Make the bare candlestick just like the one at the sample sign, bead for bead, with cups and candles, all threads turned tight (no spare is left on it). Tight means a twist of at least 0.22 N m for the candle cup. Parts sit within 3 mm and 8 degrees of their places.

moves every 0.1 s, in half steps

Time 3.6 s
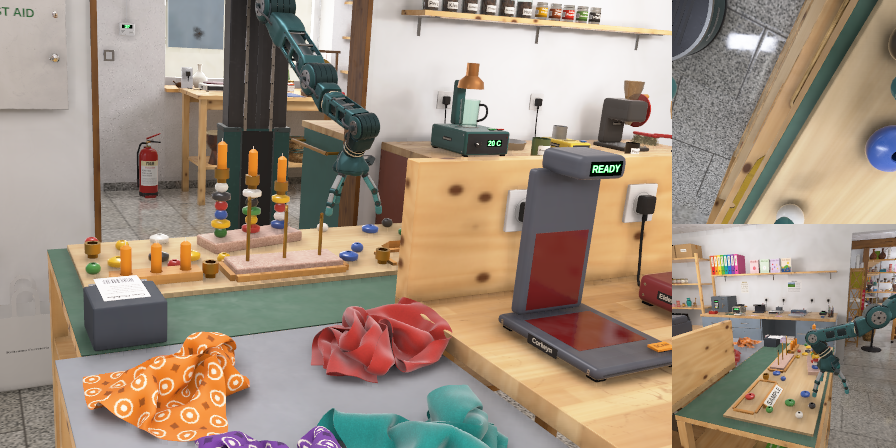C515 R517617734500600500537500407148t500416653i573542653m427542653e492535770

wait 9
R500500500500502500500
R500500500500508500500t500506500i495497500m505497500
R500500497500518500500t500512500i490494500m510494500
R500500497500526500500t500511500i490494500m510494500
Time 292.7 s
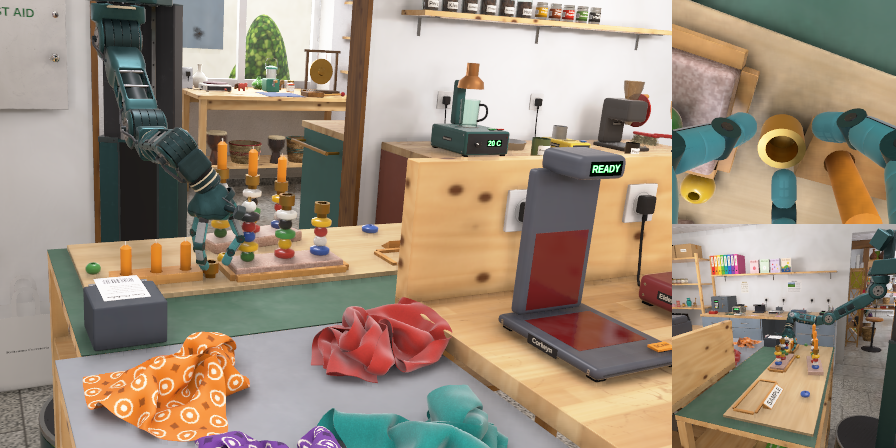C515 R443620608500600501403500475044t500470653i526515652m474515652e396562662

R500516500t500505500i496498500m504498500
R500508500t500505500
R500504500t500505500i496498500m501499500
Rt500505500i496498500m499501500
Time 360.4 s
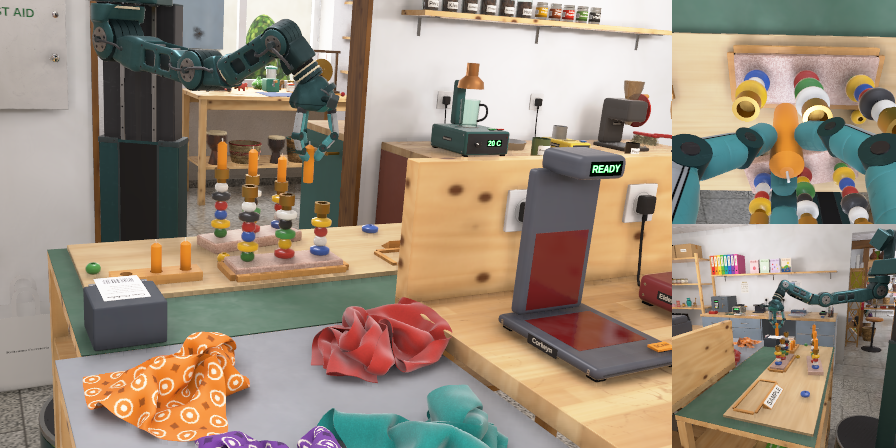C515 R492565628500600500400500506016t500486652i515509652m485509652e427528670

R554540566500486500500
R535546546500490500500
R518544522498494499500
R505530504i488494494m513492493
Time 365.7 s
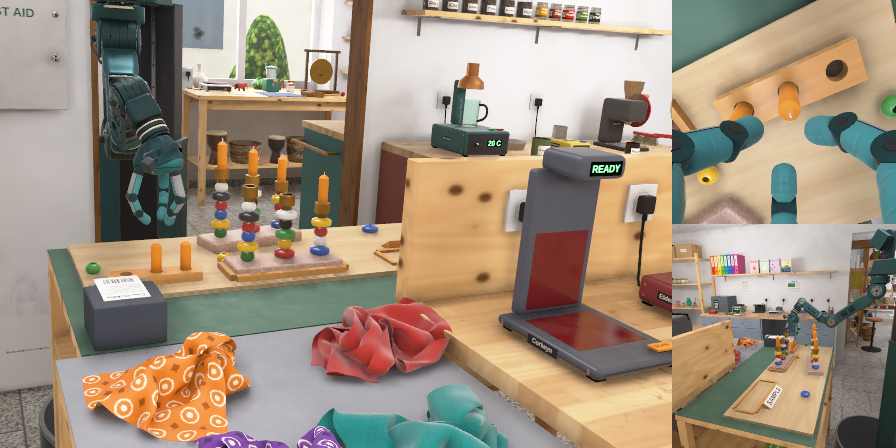C515 R419596598500600500412500548033t500475653i522512652m479512653e385569662

R490562497
R497532500
hold
R500500500
hold
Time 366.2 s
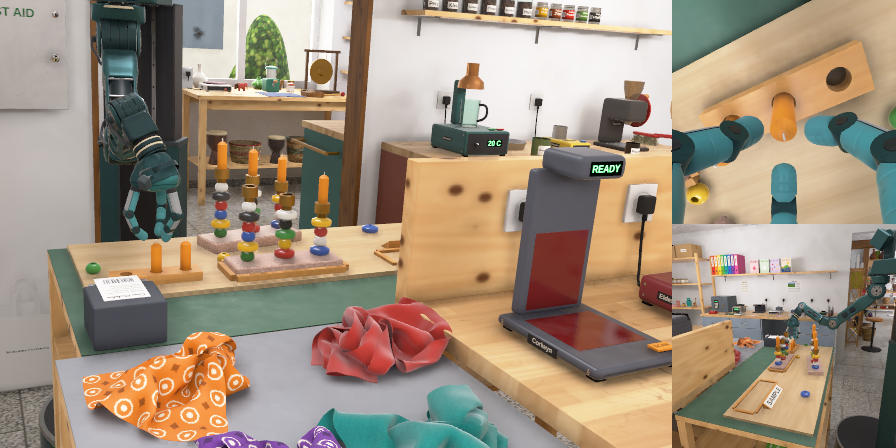C515 R417604598500600500413500549033t500475653i522512652m479512653e383572664

R500504500
R501522498
R501540498
R500544500
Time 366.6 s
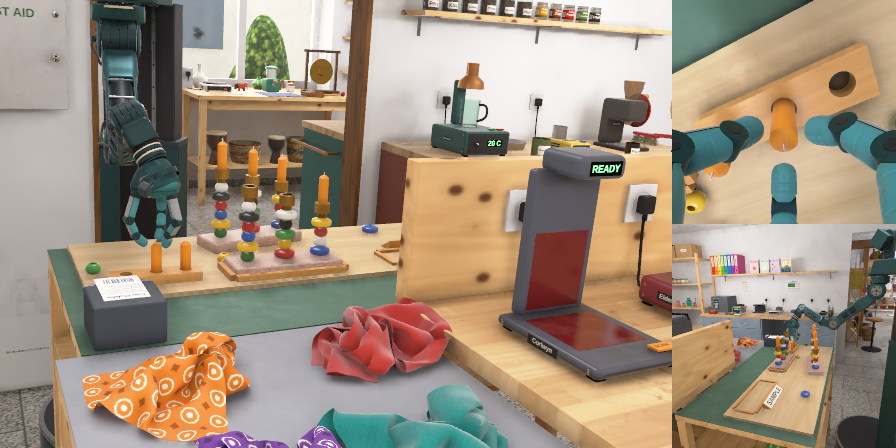C515 R417609598500600501413500549033t500475653i522512652m479512653e383573665

R500536500t500504500i498499500m503499500
R500524500t500506500i496498500m504497500
R500512500t500506500
Rt500506500i496498500m505497500
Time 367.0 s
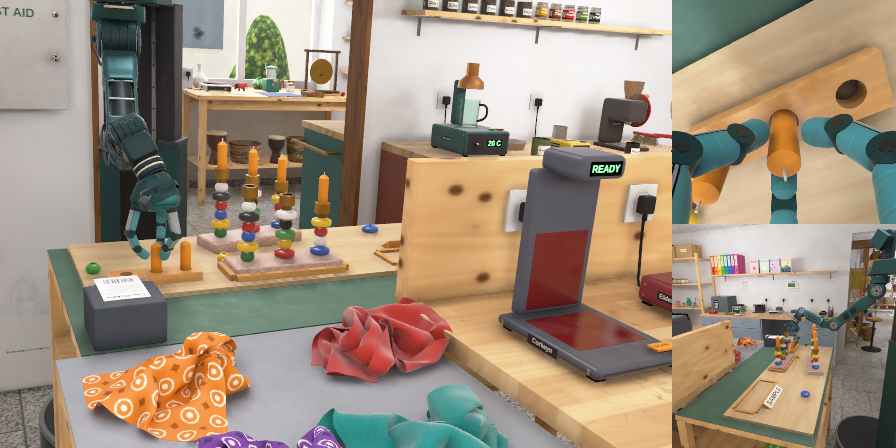C515 R417614598500600500413500549025t500481653i519511652m482510653e382575667

Rt500506500i496498500m505497500
R500500500t500506500i496498500m505497500
Rt500502499i499500500m501499499
Rt500506497i494496497m508496496
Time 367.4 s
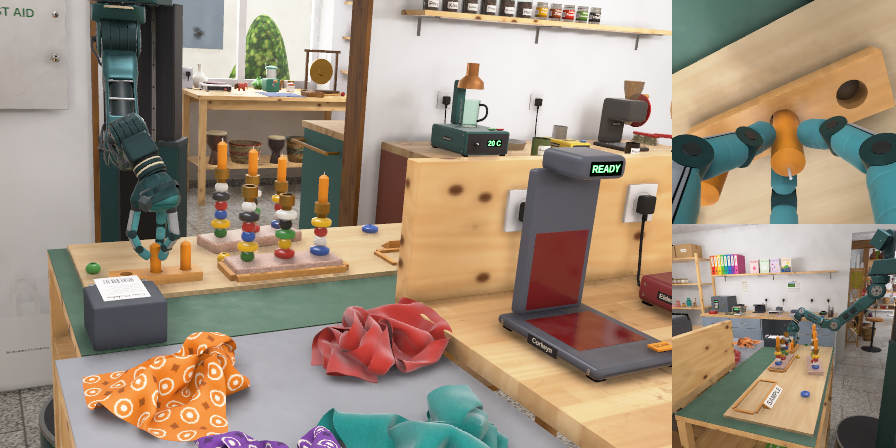C515 R417614598500600500413500549019t500484653i517510653m484509653e382575667

Rt500511494i487493493m514492492
Rt500514493i483490491m518490490
Ri484491491
R500498500
R500494500t500509496i489494495m512493494
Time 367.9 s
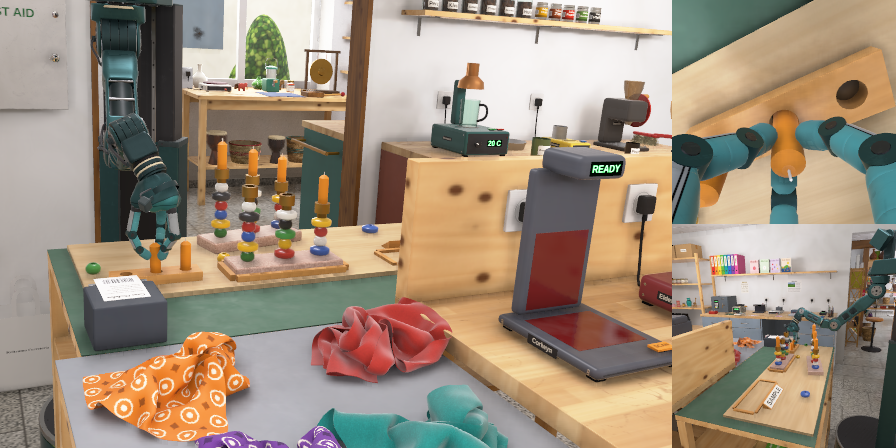C515 R417614598500600500413500549016t500486652i516509652m486508652e382575667

R500486500
R500460500
R500432500500498500500i489494494
R500408500500496500500
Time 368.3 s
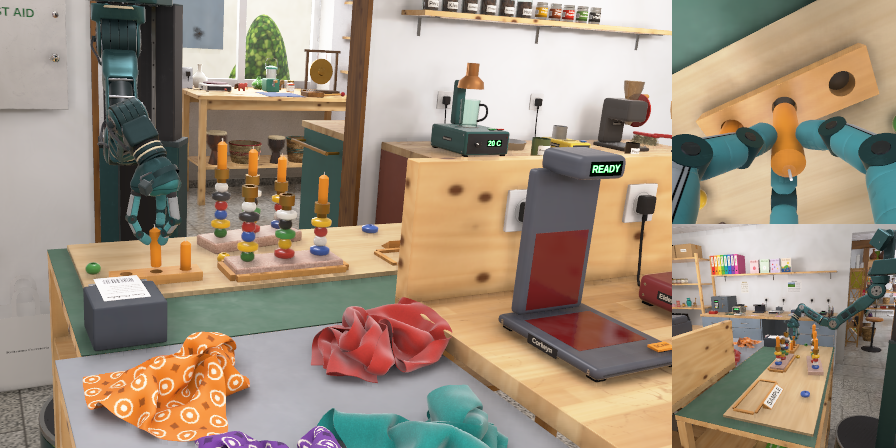C515 R417604598500600500412500548016t500485653i516509652m486508653e383573665

R500398500500496500500
R502392501500496500500i488493494m513493493
R508392503502496501500t500511495i486492493m514492492
R524398512502494501500t500510495i488493494m513493493
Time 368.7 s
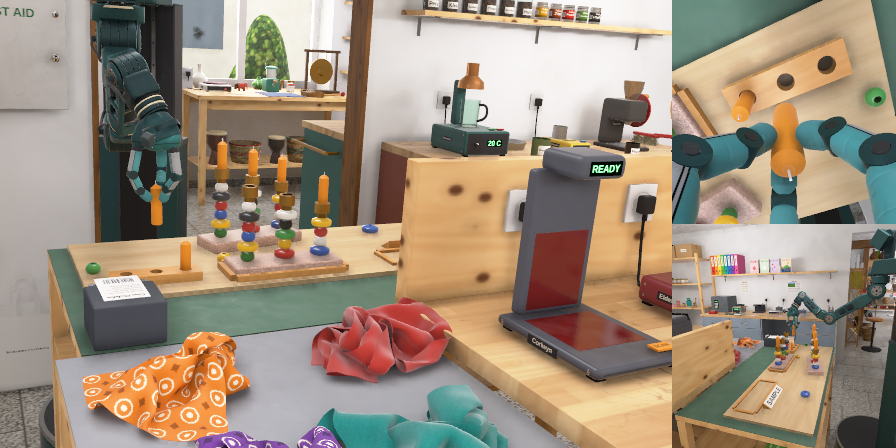C515 R418582598500600500411500546016t500486652i516509652m486508652e385564658

R542406521500490500500t500509495i489494494m512494493
R562422531500488500500t500509496m512494494
R578438537500486500500
R589456543502486501500
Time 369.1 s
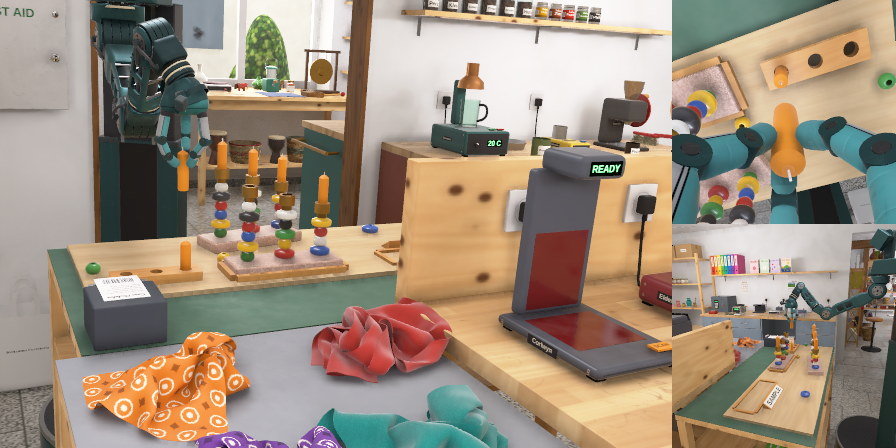C515 R430568604500600500408500539016t500485652i516509652m486508652e394554656

R595468545502484501500
R596480546500484500500
R596486546500484497500
R595490548501484498500
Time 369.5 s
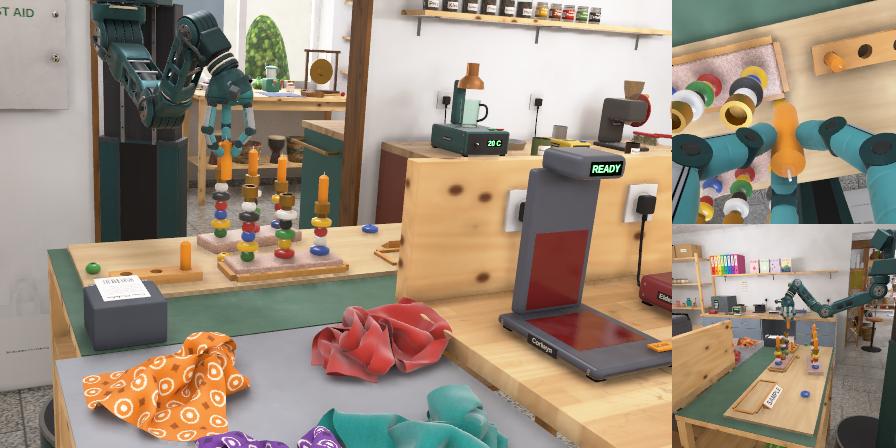C515 R452562615500600500404500527016t500485652i516509652m486508652e406549660

R595492548500484500500
R598494547498484499500
R598500547498482499500
R589514543500484500500i488493494m513493493
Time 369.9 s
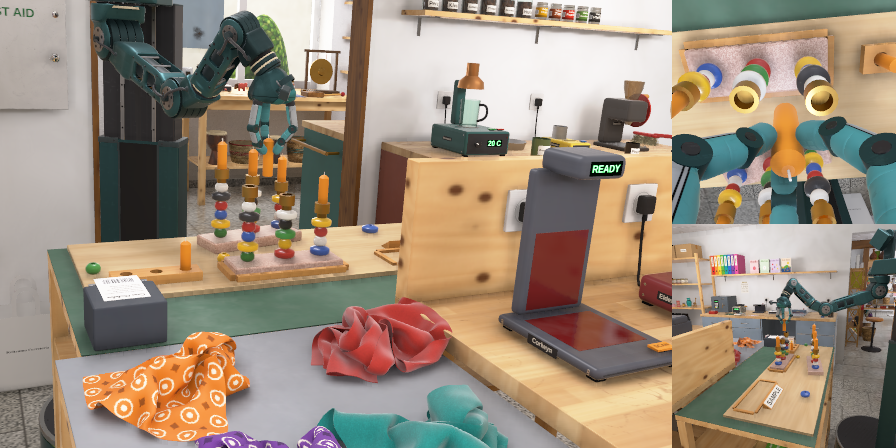C515 R473562625499600500401499514016t500485652i516509652m486508652e418543666

R575528537500488500500t500511495i486493493m514492492
R547536522500492497500t500512494i485492492m516491491
R518536509t500513493i484491491m517491490
R502524501
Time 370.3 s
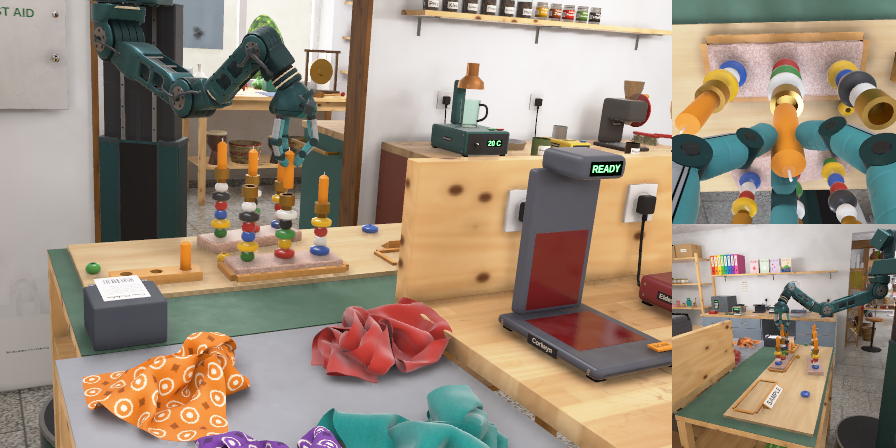C515 R481568629500600500400500510016t500486652i516509652m486508652e422543670

Rt500508496i489494494m512494494
Rm512494494
Rm512494494
Rm512494494
